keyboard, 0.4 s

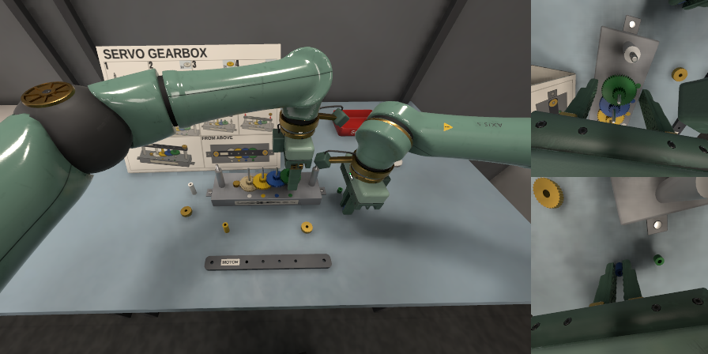R 190 398 256, 0 100 0, -2 0 100, 11. L 58 343 310, 0 100 -1, 2 -1 -100, 62. Base. Head -8 49. Camera 414, 0 75 66, 100 0 0

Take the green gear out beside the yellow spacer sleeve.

R> x11 L> x25
